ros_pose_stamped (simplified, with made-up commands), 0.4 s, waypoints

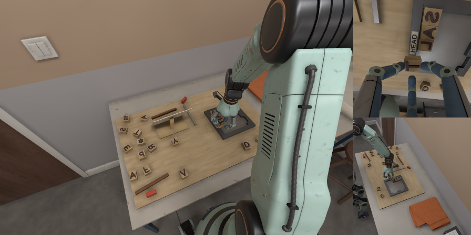R 365 -204 89, -6 1 -100, -40 -92 2, 33, tips 0 -26 147, 24 16 147, -17 10 144. Base. Camera 41 180 711, 56 -25 -79, -40 -92 0
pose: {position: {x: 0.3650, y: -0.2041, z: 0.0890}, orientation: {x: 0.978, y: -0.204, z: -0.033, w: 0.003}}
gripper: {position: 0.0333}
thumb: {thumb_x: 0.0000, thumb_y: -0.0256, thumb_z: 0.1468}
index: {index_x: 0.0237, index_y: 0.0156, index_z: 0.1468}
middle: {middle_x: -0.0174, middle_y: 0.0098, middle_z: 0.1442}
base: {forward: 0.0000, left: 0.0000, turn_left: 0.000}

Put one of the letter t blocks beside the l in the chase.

pose: {position: {x: 0.3681, y: -0.2329, z: 0.0743}, orientation: {x: 0.964, y: -0.264, z: -0.037, w: 0.006}}
gripper: {position: 0.0182}
thumb: {thumb_x: 0.0000, thumb_y: -0.0199, thumb_z: 0.1451}
index: {index_x: 0.0187, index_y: 0.0066, index_z: 0.1438}
middle: {middle_x: -0.0173, middle_y: 0.0097, middle_z: 0.1443}
base: {forward: -0.0001, left: 0.0000, turn_left: 0.000}
